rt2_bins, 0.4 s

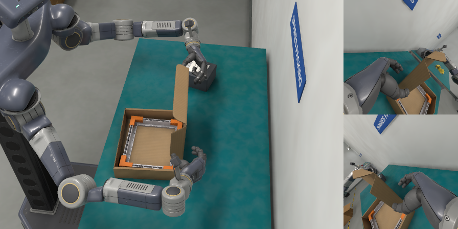R 591 -197 218, -44 81 -38, 89 45 -6, 55, tips 15 12 125, 24 82 125, 6 82 125, -9 40 66, -21 39 59. L 565 184 218, -41 -83 -38, -91 42 5, 56, tips 15 -11 125, 24 -82 126, 7 -82 125, -10 -40 66, -22 -39 59. Base. Camera 659 -1022 1295, -9 68 -73, 99 13 0

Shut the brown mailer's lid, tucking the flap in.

0 127 130 128 128 127 131 107 128 129 128 128 128 128 128 128 128 128 128 128 128 128 128 128 126 128 128 128 128 106 128 128 128 128 128 128 128 128 128 128 128 128 128 128 128 128 128 128
